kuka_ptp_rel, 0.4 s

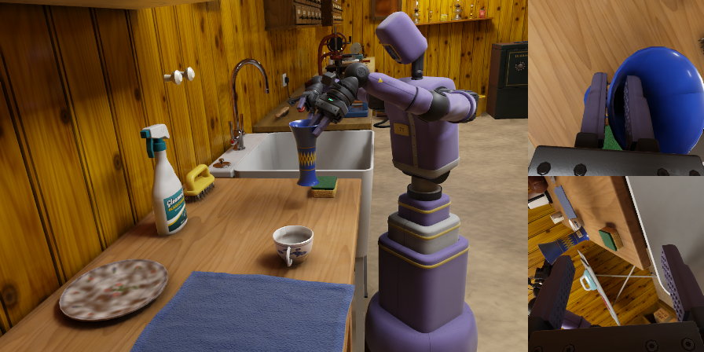R joints 103 120 -79 125 125 -52 -116, 306 -313 460, 74 44 -52, -50 -16 -85, 68. L joints 106 24 -65 57 59 -73 48, 599 141 524, 75 -6 -65, 17 -94 28, 13. Torso joints 269. Camera 1198 953 761, -46 -83 -33, -86 51 -9

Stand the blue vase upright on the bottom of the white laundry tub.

R: PTP_REL {A1 0.91, A2 -5.12, A3 -1.87, A4 3.90, A5 -6.20, A6 7.98, A7 -6.57}
L: PTP_REL {A1 -0.33, A2 -2.21, A3 1.80, A4 2.81, A5 2.45, A6 -0.76, A7 -2.32}
L: GRIP(0.2)
